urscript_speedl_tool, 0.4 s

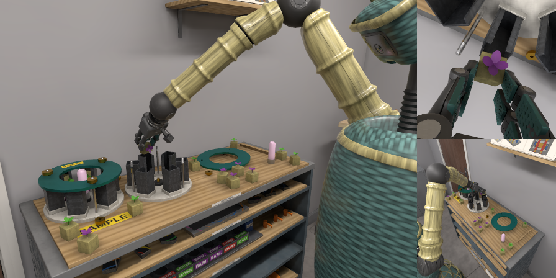R -239 312 1045, -42 68 61, -74 13 -66, 35. Base. Camera 1362, 0 28 96, 100 0 0

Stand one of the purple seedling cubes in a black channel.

speedl(in_tool([0.009, -0.001, 0.013, 0.00, 0.00, 0.00]), a=5)
rq_move(183)
set_base([0.000, 0.000, 0.000])
